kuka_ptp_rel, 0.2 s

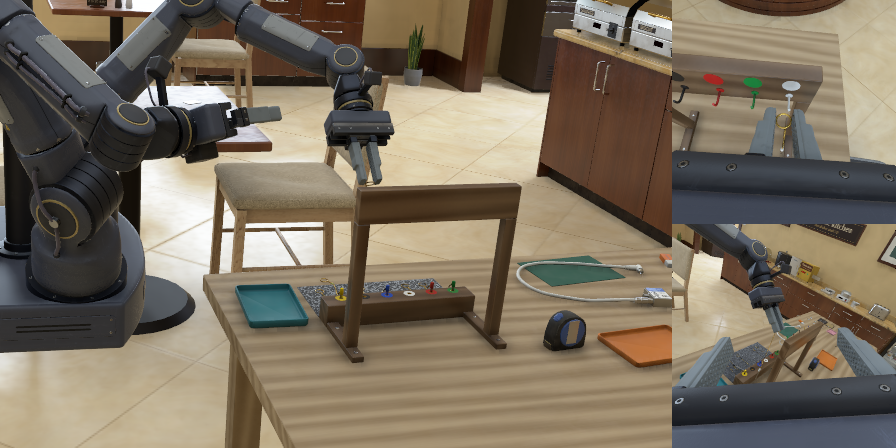R joints 29 -29 -27 130 63 81 36, 293 -290 432, 80 60 -7, 56 -70 43, 110. L joints -19 46 10 72 22 50 -74, 546 -130 301, 5 -73 -68, -100 -8 0, 17. Torso joints 538. Camera 46 -1637 789, 27 90 -34, 96 -25 9

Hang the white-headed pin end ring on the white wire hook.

L: PTP_REL {A1 -1.01, A2 0.70, A3 0.18, A4 0.48, A5 0.16, A6 -1.99, A7 0.71}
L: GRIP(11.2)
